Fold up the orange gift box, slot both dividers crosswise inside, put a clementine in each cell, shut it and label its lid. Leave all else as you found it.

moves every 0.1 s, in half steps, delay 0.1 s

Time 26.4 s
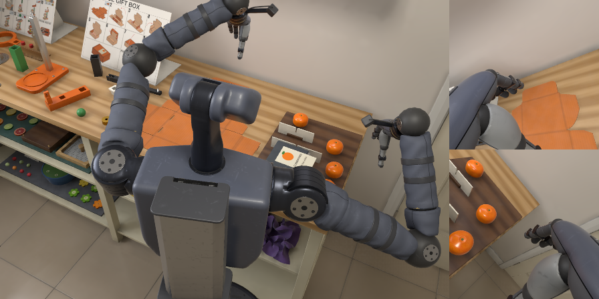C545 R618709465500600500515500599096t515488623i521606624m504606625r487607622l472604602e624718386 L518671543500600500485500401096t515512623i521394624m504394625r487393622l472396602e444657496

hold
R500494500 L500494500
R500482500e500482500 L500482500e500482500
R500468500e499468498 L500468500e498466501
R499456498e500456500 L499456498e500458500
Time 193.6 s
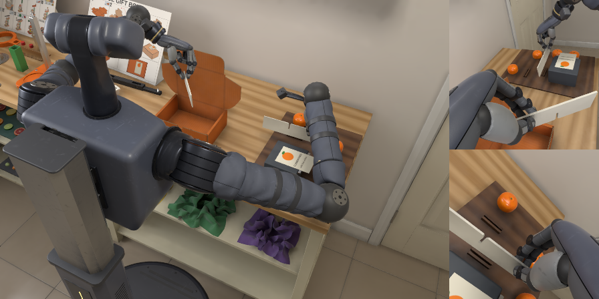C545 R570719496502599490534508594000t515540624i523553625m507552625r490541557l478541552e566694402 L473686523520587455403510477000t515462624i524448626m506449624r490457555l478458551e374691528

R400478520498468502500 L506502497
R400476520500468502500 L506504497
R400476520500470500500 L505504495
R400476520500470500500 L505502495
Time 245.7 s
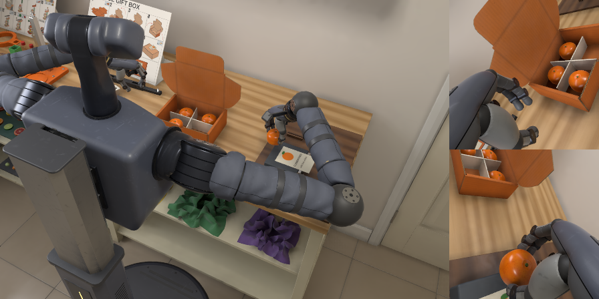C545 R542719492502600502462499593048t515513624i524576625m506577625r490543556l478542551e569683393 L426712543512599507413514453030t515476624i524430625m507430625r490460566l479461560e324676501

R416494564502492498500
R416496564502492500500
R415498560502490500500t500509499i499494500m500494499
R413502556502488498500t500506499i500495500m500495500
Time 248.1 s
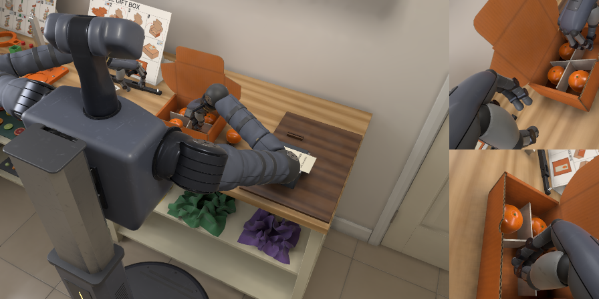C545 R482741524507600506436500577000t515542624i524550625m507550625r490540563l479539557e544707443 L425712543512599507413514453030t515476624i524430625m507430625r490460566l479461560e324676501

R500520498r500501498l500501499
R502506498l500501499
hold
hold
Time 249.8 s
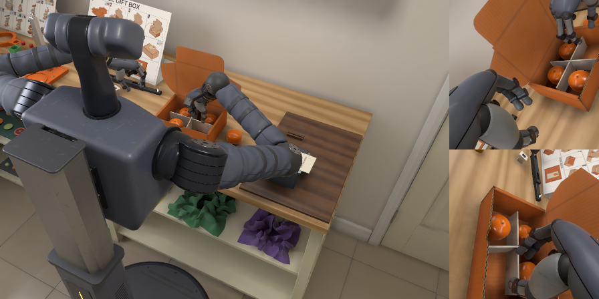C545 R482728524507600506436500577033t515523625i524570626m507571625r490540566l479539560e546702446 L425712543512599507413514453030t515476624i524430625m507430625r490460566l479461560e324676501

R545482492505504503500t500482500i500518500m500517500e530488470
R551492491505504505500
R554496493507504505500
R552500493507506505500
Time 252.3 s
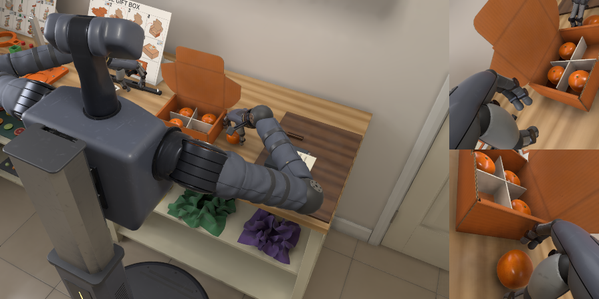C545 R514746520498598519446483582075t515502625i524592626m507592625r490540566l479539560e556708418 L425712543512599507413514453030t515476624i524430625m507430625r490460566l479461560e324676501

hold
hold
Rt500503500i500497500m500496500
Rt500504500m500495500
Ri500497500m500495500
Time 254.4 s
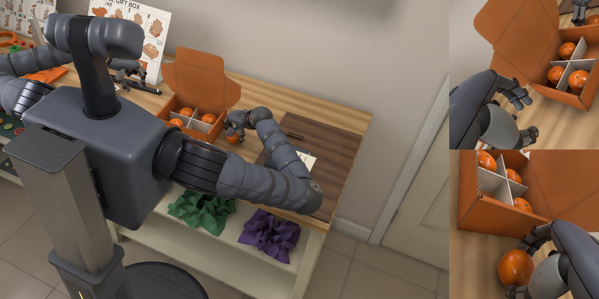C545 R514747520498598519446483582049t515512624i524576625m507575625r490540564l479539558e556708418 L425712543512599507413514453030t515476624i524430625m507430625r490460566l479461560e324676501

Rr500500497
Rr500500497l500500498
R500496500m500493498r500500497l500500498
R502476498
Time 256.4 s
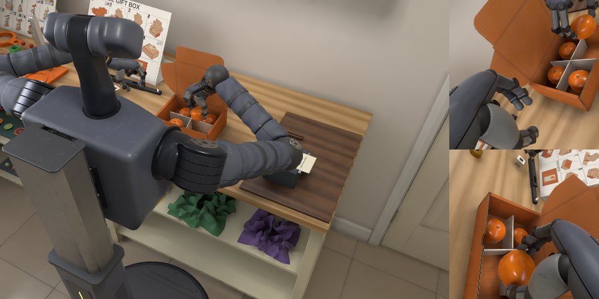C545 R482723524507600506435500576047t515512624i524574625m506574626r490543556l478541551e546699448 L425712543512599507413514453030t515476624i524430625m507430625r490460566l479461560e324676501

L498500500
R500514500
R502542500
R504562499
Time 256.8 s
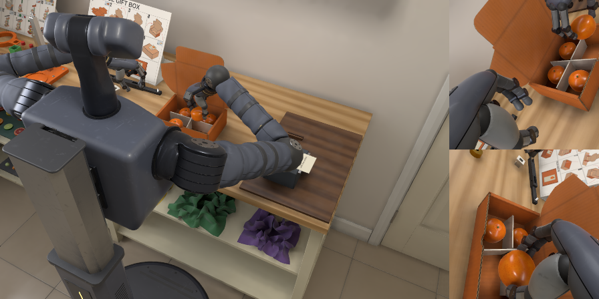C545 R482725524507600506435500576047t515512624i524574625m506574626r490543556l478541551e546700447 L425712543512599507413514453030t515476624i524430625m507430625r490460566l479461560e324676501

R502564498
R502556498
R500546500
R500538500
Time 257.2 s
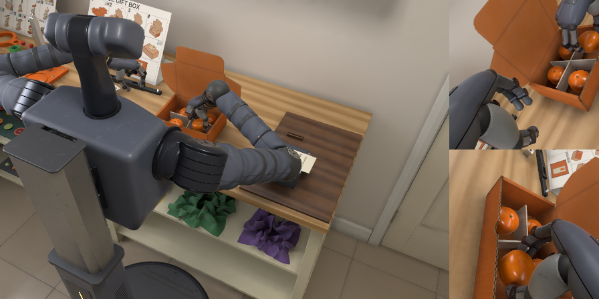C545 R482738524507600506435500576047t515512624i524574625m506574626r490543556l478541551e545706443 L425712543512599507413514453030t515476624i524430625m507430625r490460566l479461560e324676501

R500536500
R500528498
R500512500
R500502500
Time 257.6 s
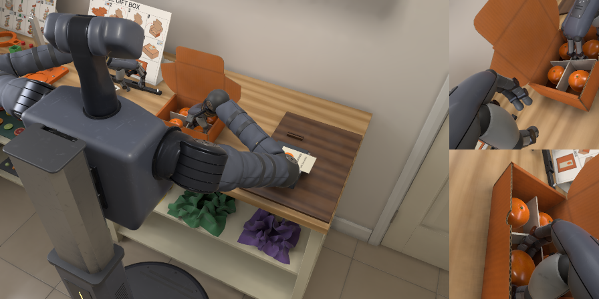C545 R482746524507600506435500576047t515512624i524574625m506574626r490543556l478541551e544709441 L425712543512599507413514453030t515476624i524430625m507430625r490460566l479461560e324676501

hold
hold
Rt500507500i500497500m500497499
Rt500501500i500501500m500500501
Rt500499500i500501500m500501500
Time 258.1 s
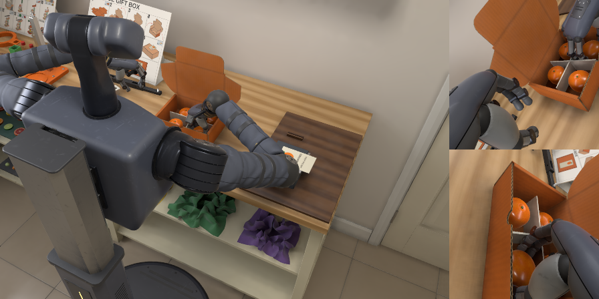C545 R482746524507600506435500576048t515512624i524575625m506574625r490543556l478541551e544709441 L425712543512599507413514453030t515476624i524430625m507430625r490460566l479461560e324676501

Rt500498500i500503500m500503500
Rt500498500
hold
hold
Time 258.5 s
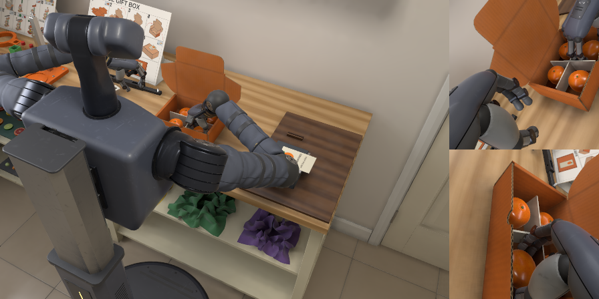C545 R482746524507600506435500576053t515509624i524578625m506577626r490543556l478541551e544709441 L425712543512599507413514453030t515476624i524430625m507430625r490460566l479461560e324676501

Rt500499500
hold
hold
R500466500
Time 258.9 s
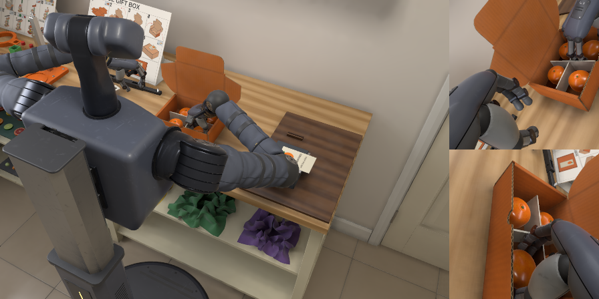C545 R482746524507600506435500576054t515509624i524578625m506577626r490543556l478541551e544709441 L425712543512599507413514453030t515476624i524430625m507430625r490460566l479461560e324676501

R502430500
R506408497502500502500i500501500m500501500
R513404494507504507500t500505500i500496500m500495500r500497510l501498508 L500498502498498498500m500499500
R541420486523510519500t500513500i500495500 L506494517488484486500t501496500i499502500m500501500
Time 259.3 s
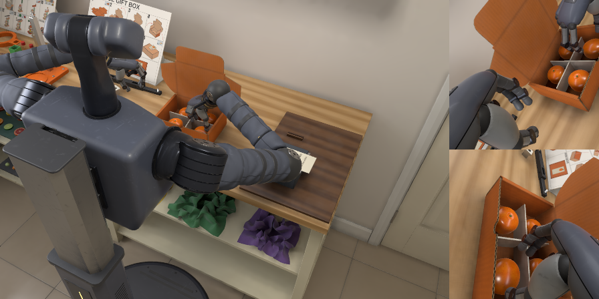C545 R483733524506600506436499576055t515508624i524578625m506578626r490543556l478541551e546705444 L425712543512599507413514453030t515476624i524430625m507430625r490460566l479461560e324676501

R570442478537518531500t500513500i500495500m500494499 L515488532478470473500t500500501i499501500
R583460473540522539500t500506500i500498500m500499499 L519486538473464467500t500496500i499502500m500502500
R581470475538526541500t500502499i500496499m500495499 L517486538475464467500t500501500i501500500
R569474487528532543500t500502500i500496500m500497500 L513490539475464467500
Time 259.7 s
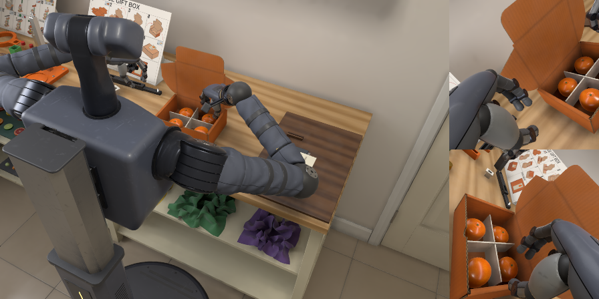C545 R495719521488595529448469580037t515520624i524573625m506572625r490540566l479539559e556705425 L429710549529596497426520435028t515474624i523432625m506431625r490460566l479461560e324678501

R556476498516536544500t500504500 L514490541473464465500i500499500
R547480508505538548500 L516490540473464465500t500501500
R540482515497540549500t500503500i500498500m500498500 L517490538475462467500
R533482518490540548500t500501500i500499500m501500500 L517490538475462467500
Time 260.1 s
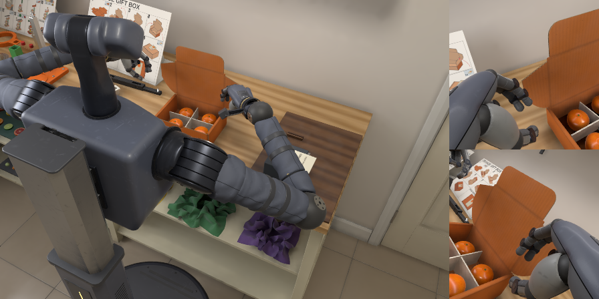C545 R507713520468582548486446583030t515524624i524569625m506569625r490540566l479539559e556710407 L433707557554583490453520414028t515475624i524431625m506431625r490460566l479461560e326682501

R527484519486540546500i500501500m500501500 L515490536473464467500
R525484521484540547500i500501500 L515490536473464465500
R523484521484538547500 L515490534476466469500
R523484519484538547500 L511494521485478482500
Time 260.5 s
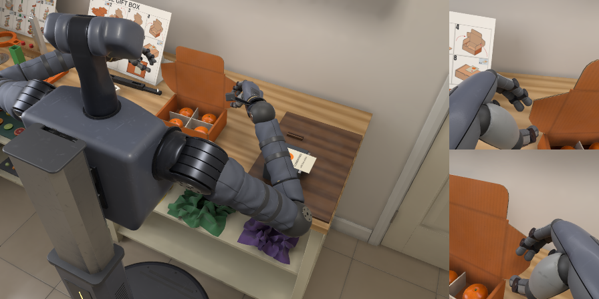C545 R513708524455572552530457585029t515525624i524569625m506569625r490540566l479539559e548720409 L437704565576564493483510402028t515475624i523431625m506431625r490460566l479461560e329689502

R523484519482538547500 L505498505495492493500
R521482519482538547500
R519484518486536542500
R512490511491522525500
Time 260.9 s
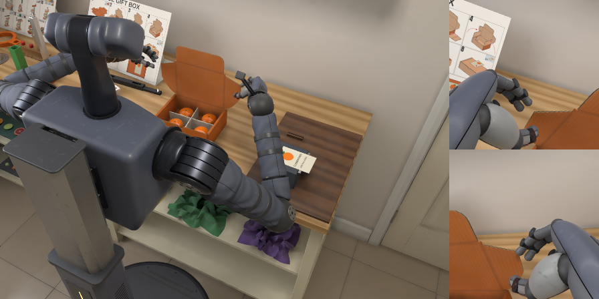C545 R518704529446561558564485575029t515525624i524569625m506569625r490540566l479539559e539726417 L439703568582557497493504400028t515475624i523431625m506431625r490460566l479461560e331693502

hold
hold
hold
hold
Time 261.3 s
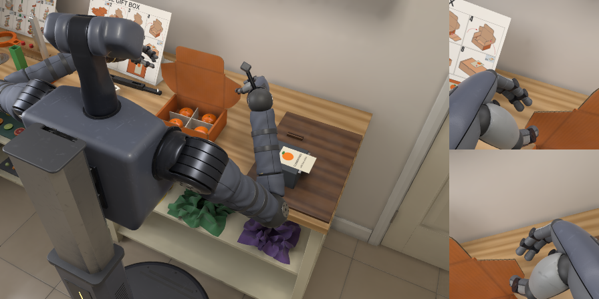C545 R520703530445557561573496569029t515525624i524569625m506569625r490540566l479539559e536727421 L439703568582557497493504400028t515475624i523431625m506431625r490460566l479461560e331693502

hold
hold
R498500500
hold
hold
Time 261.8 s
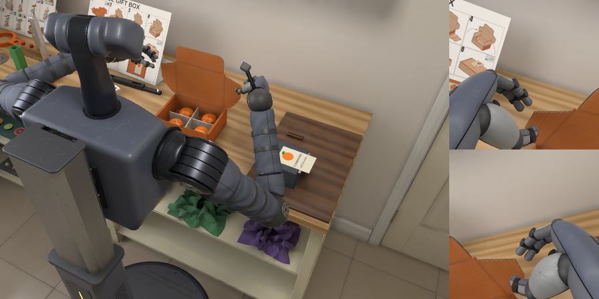C545 R519703530445557561572496569029t515525624i524569625m506569625r490540566l479539559e536727421 L439703568582557497493504400028t515475624i523431625m506431625r490460566l479461560e331693502

hold
Re522486495
Re550466485
R502500500e562452481
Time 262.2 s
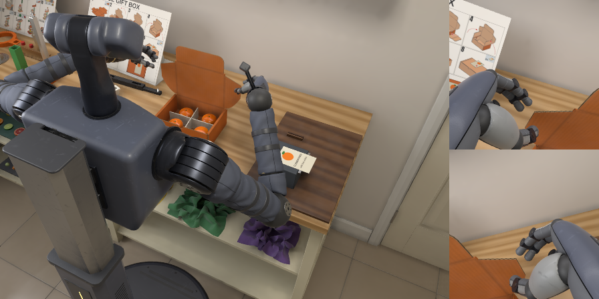C545 R519703531445557561572495569029t515525624i524569625m506569625r490540566l479539559e538726420 L439703568582557497493504400028t515475624i523431625m506431625r490460566l479461560e331693502

Re560446482
Re556442484
Re553440487
Re547440490
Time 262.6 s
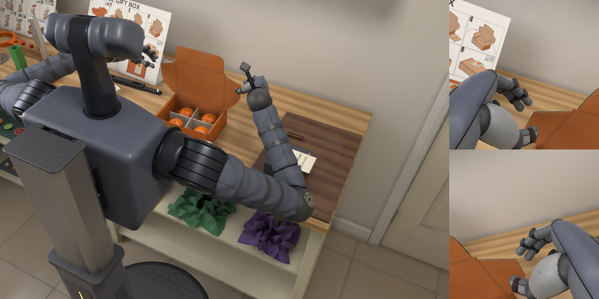C545 R519703531446557561572495569029t515525624i524569625m506569625r490540566l479539559e551715416 L439703568582557497493504400028t515475624i523431625m506431625r490460566l479461560e331693502

Re539444493
hold
Re508488499
R500500500
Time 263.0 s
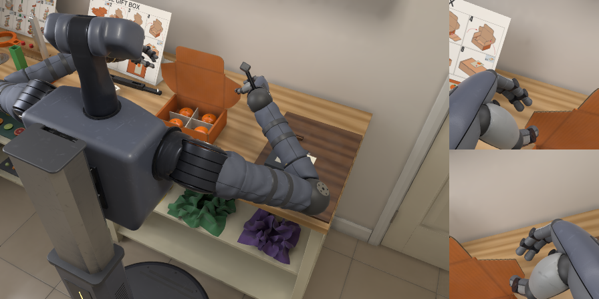C545 R519703531445557561572496569029t515525624i524569625m506569625r490540566l479539559e559704415 L439703568582557497493504400028t515475624i523431625m506431625r490460566l479461560e331693502

hold
hold
R491510511498498500500 L514508500
R483518521498496500500 L526518498
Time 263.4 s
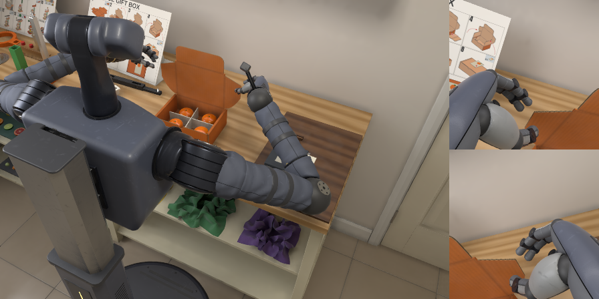C545 R519703531445557561572496569029t515525624i524569625m506569625r490540566l479539559e560704414 L439703568582557497493504400028t515475624i523431625m506431625r490460566l479461560e331693502

R479522527500496500500 L530524500498500502500
R481522527500496500500 L530524500
R481520525500496500500 L530520498500502500500
R483518521498496500500 L528518498500502500500
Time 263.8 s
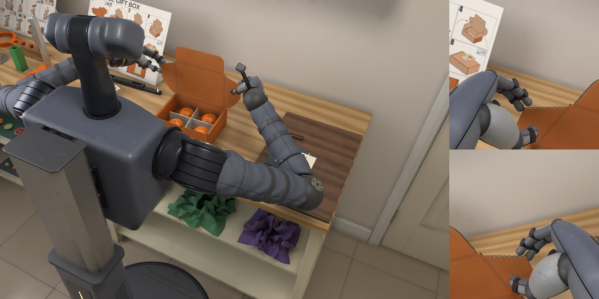C545 R515708537443558559570496571030t515525624i524569625m506569625r490540566l479539559e557706420 L446708568581558496493503400028t515475624i523431625m506431625r490460566l479461560e337699504

R488512514 L518512500
R495504505500498500500
hold
R502498498
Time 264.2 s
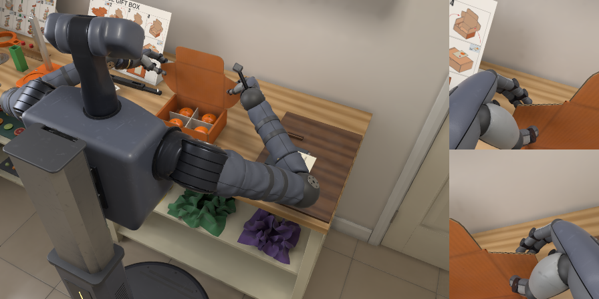C545 R513710539442558557568497573030t515525624i524569625m506569625r490540566l479539559e555708423 L449710568581558495492503400028t515475624i523431625m506431625r490460566l479461560e340703505

hold
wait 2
R502498500
hold
hold
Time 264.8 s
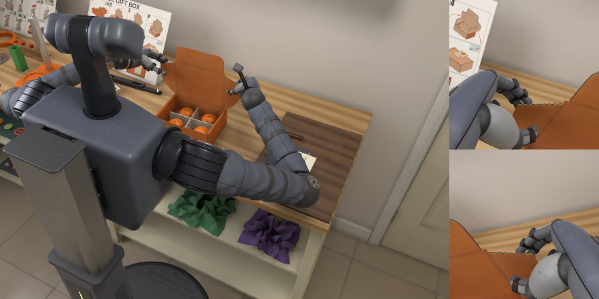C545 R513710539442558557568497573030t515525624i524569625m506569625r490540566l479539559e555708423 L449710568581558495492503400028t515475624i523431625m506431625r490460566l479461560e340703505

hold
Rt500505500i500495500m500496500 Lt500495500i500505500m500504500
R500500500
Ri500495500m500496500 Li500505500m500504500
Rt500504500i500495500m500496500 Lt500496500i500505500m500504500
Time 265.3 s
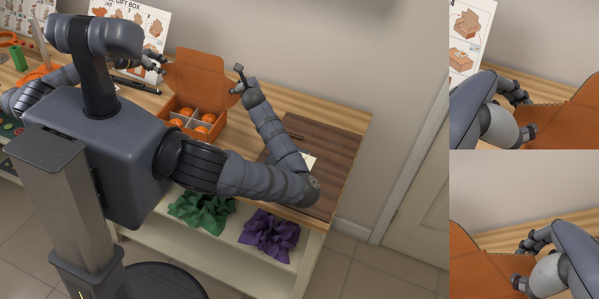C545 R513710539442558557568497573022t515529624i524565625m506566625r490540566l479539559e555708422 L449710568581558495492503400020t515471624i523435625m506435625r490460566l479461560e340703505

Rt500504500i500495500m500496500 Li500505500m500504500
Rt500504500i500494500m500496500 Lt500496500i500505500m500504500
Rt500504500i500494500m500495500 Lt500496500i500505500m500505500
Rt500504500i500494500m500495500 Lt500496500i500505500m500502500
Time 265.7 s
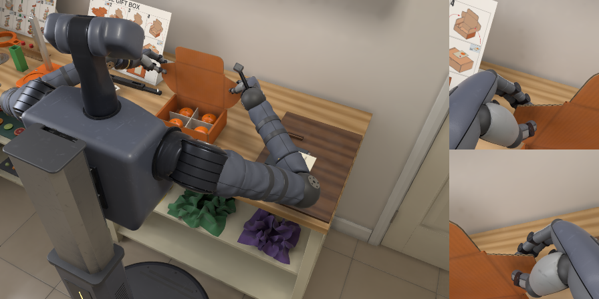C545 R513710539442558557568497573011t515533624i524558626m506561625r490540566l479539559e555708423 L449710568581558495492503400011t515467624i524441626m507439625r490460566l479461560e340703505

Rt500504500i500494500m500495500 Lt500496500i500505500m500499500
Rt500504500i500495500m500495500 Lt500496500i500506500
Rt500504500m500495500 Lt500496500
Rt500501500m500499500 Lt500496500i500502499
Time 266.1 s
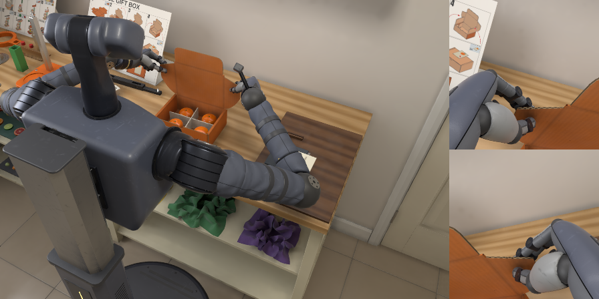C545 R513710539442558557568497573002t515537625i524552626m506556626r490540566l479539559e555708423 L449710568581558495492503400004t515462624i524447626m507439625r490460566l479461560e340703505

Rt501508497i498494498m500497498r500500499l500500499 Lt500497499i499504499m500502500
Rt502516493i497491496m500493495r500500497l500500497 Lt501489496i498508497m499506498r500499498l500499498
Rt502521491i497489495m500491495 Lt502482492i497512495m499509496r500500497l501500497
Rr500500497l501500497 Lt502481491i497513494m499508496r500500497l501499497
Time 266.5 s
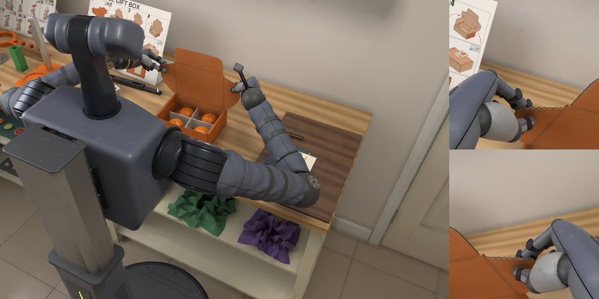C545 R513710539442558557568497573000t515539624i523550626m506554625r490540564l479539557e555708423 L449710568581558495492503400000t515460624i524448626m506442624r490460565l478461558e340703505

Rt503520492r500500497 Lt502481492i496513495m500507497r500500497l501499497
Rl501501498 Lr500500497
Rm498491496r500500497l500500498 Lr500500497l500500498
Lt503481492r500500497l500500498
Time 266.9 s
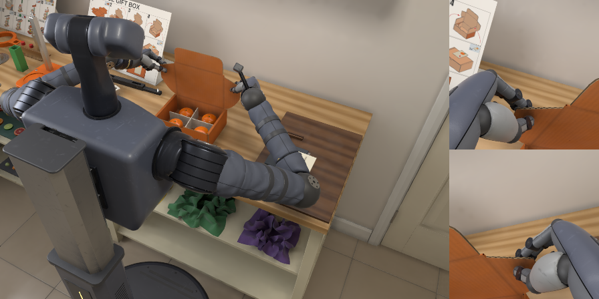C545 R513710539442558557568497573000t515539624i525550625m507554625r490540561l479540555e555708423 L449710568581558495492503400000t515459624i523448626m506444624r490460561l479460555e340703505

Rr500501497l500500498
R495502493504512501500 L497502490501488496500r500499497l500499498
R487504480511534505500 L495506476505466489500
R478506471515550506500r500501499l500501499 L495506462506452485500
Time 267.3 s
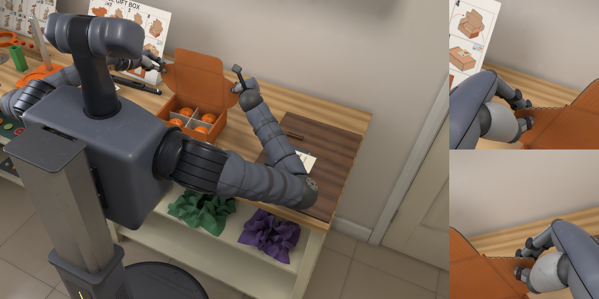C545 R513710538446556562573496568000t515539624i524550625m505554625r490541558l479540552e554709422 L449710567583556501499504400000t515459624i523448626m506444624r491459558l479459552e340704504

R472506470517556506500e420580503 L498508458506446485500r499499499l500499499
R464508473515556504500 L504508457508446485500
R456510476514556502500m500489494r499501499l500501499 L512510452508444487500
R441512480516554502500e382560534 L523514444510446486500t505482493i497514494r500498499e616594418
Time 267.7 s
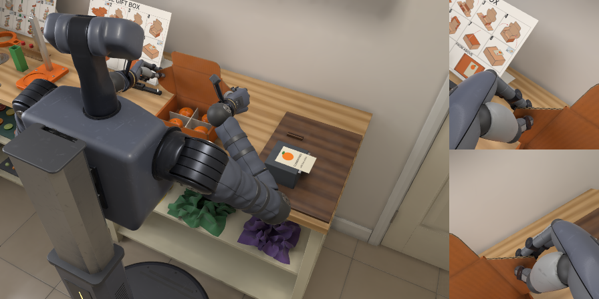C545 R508711532475546585595492531000t514540623i525551626m505555625r490541557l478541552e538726422 L448711559580546538539508408000t514459623i523448626m506443624r490458557l478458551e350724490

R423516486522552501500t504518493i496488495r499501499e376548537 L538518436514448482500e623578409
R421528483522542499500i495485494m499491496r500501499e392538521 L537528432514458484500i496517493m499505498e592556405
R431548467516524500500i495485494m500494497e428528488 L519546431511476490500t501483493i496517494m500503499e534530411
R450568456508508499500t500519492m500495498r500501500e466524458 L496566440505492495500e479510422
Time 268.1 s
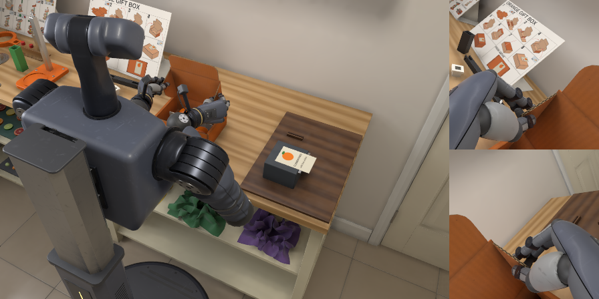C545 R497715528508532594599491494000t518540624i527556627m506553624r490543556l478542551e514736428 L452715547566533568569509429000t518459624i526444627m506447623r490457556l478458551e373741471

R472584455500500500500e496518440 L480582454502500498500i493519492m500501499e447496439
R487574467t499516493i493480492m499492496e507510451 L482570474
R496540488 L495538491i493520492
Rt500517493i493480492 Li496521491m500501500
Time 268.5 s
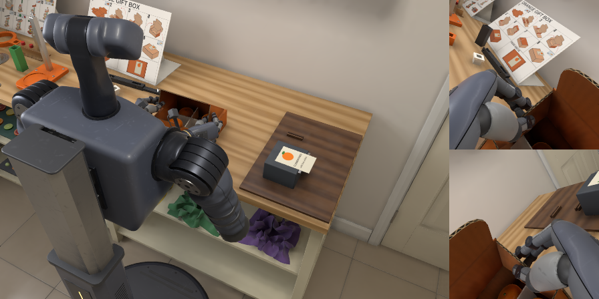C545 R493728519511529595599491491000t517540624i527555627m506553625r490543556l478542551e511740418 L447728539564530570571509431000t516459624i523444627m506446623r490457556l478458551e365741457

Lt502481492i497519493
R494506503t500519492i493483493m499495497 L504502501
Lt499490496i496509497m500499500
Rt499520492i491482493m500497499 Lt498500500i498501500m500499500
Lt499501500i498498500m500498500
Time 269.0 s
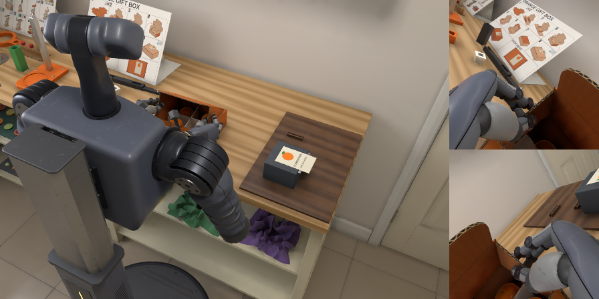C545 R493728518511530595599491491000t518539624i528554627m506552624r490543556l478542551e511740417 L447729539564530570571509431000t518460624i527444627m506446623r490457556l478458551e364741457

Lt499503500i499498500m500497500
Lt499504500i500494500m500496500
Lt499507500i500488500m500492501r500501502l500501501
Ri490481492 Lt499506500i500489498m500494501r500504503l500500503
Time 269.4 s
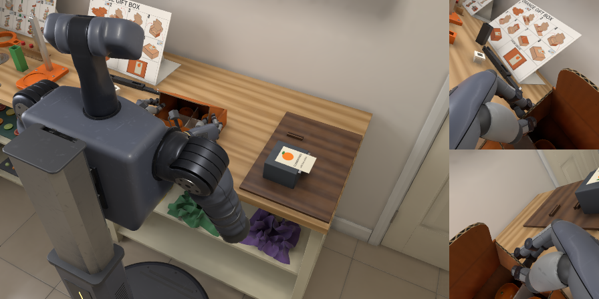C545 R493729518511530595599491491000t518539624i529554627m506551624r490543556l478542551e511740417 L447729539565531570571509430005t517463624i525443628m506443623r490457556l478458551e364741457

Li498494496m500497502r500501505l500501504
Lt499502500i499501498r500501503l501503504
Rt498521491i489481491m500499499 Li499503500r500500502l501502505
Lr500499504
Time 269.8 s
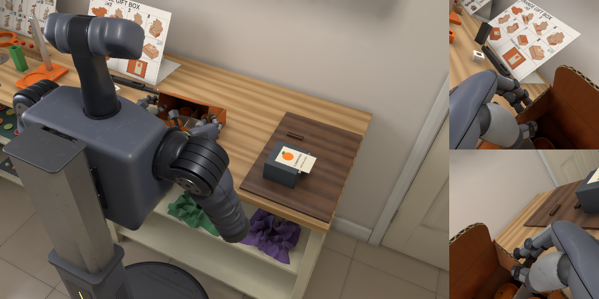C545 R493729519511530595599491491000t519538624i530553626m506551624r490543556l478542551e511740417 L448729539565531570571509430018t516469624i524433625m506437625r490459561l478460555e365741457

Li500502500r500499504
Lr500500502l500500501
Lr500501502l500500501
hold
Ri492480491m500499500 L485494490t500507500i500494500m500493500
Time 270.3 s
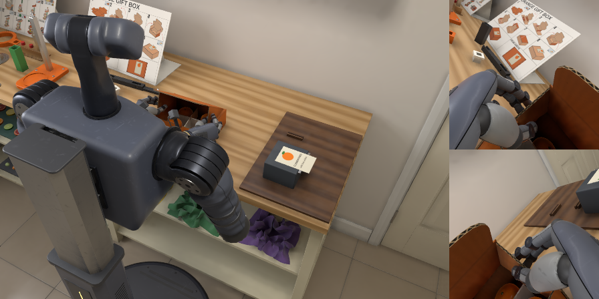C545 R492728519511530595599491492000t518539624i527554627m506551624r490543556l478542551e511740417 L448729539565531570571509430017t515469624i524437625m506437625r490459565l478461559e365741457

L455482470
L450480491498504502500t500507500i500493500m500493500
L475492550495510509500t500512500i500488500m500488500e465482551
L499498585488520518500t500519500i500481500m500481500e473476599
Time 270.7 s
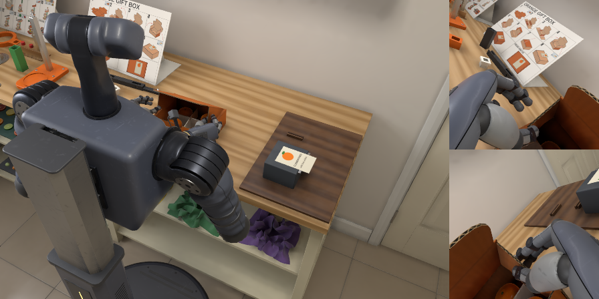C545 R492728519511530595599491492000t517539624i524554627m506552624r490543556l478542551e511740417 L440726536566532569570510429030t515476624i524430625m506430625r490460566l478461560e357738455

L511494579480532529500t500526499i500476500m500476500e468460617
Ri495481492 L517486562475540536500t499525498i500482500m500481500e466444624
L517482552475542538500t500517498m500490500e472432623
L516482546475542538500t500509499e481426616
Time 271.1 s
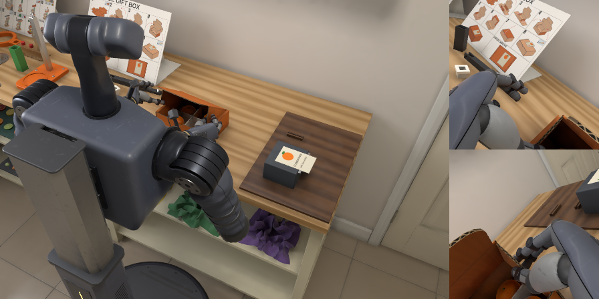C545 R492729519511530595599491491000t518538624i526554627m506552624r490543556l478542551e510740417 L442725551571553547550511414086t515506624i524405626m506405626r490460566l478461560e350730479

Rt498522491m499494496 L516482546475542538500e495424608
L517480548475542538500t501494502
Rt496523491i490482492m500497498 L519480548475542538500t501490504
L519482550477542537500t500487504
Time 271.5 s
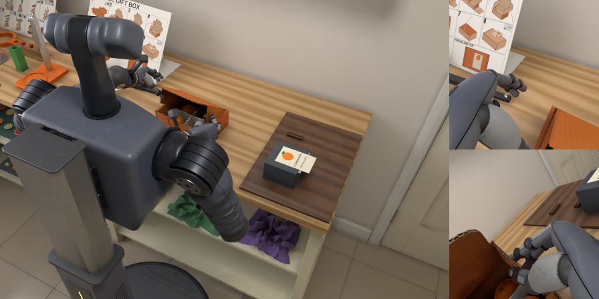C545 R492729519511531594599491491000t521535625i529552626m506549622r490543556l478542551e510740418 L446723560562577513518502402096t515519620i524402626m506402626r490460566l478461560e349714502

L521484550477542537500t501484505
Rt497523491i496483492 L526486543475542536500
L529486536475542536500t500496501
L536490527475542538500t500508498i500493499m500492500
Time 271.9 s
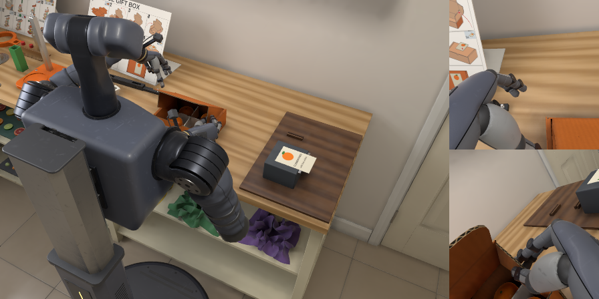C545 R492729519511531595599491491000t518537624i524552626m507550623r490543556l478542551e510740417 L449720569537591481487484402087t515505625i524402626m506402626r490460566l478461560e362702519

L542494514477542537500
R500500500 L554498493477542536500i500495499
Rt495522491m499498499 L566506469477542536500
L578512449477542536500
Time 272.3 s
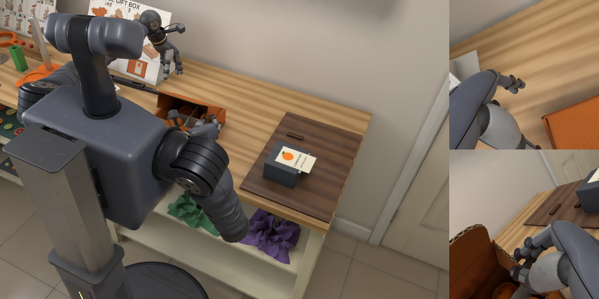C545 R492729519511531595599491492000t520537624i528551626m507549622r490543556l478542551e510740417 L458718571501590456465459416096t515512623i524395624m506394626r490460566l478461560e385691529

L583514440477542537500
L564510451484532528500e604460490
Rt494522491i491483492 L529504476494514513500
L502502498498502502500
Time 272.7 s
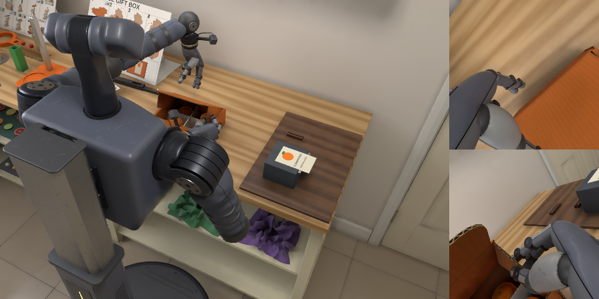C545 R492729519510531595599492492000t520537624i528551626m506549622r490543556l478542551e510740417 L473720559464577448456436437096t515512623i524394624m506394626r490460566l478461560e412682528

hold
hold
L500522484
Rt493522491m500499500 L496544470
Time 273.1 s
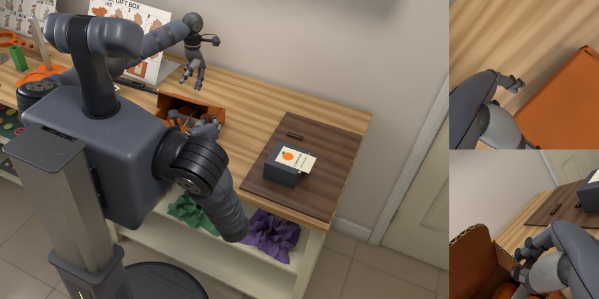C545 R492729519510531595599491492000t519537624i526551626m506549622r490543556l478542551e511740417 L473720559463576447456435438096t515512623i524394624m506394626r490460566l478461560e413681528

L492548471
L491538479
L494522489
L499506496
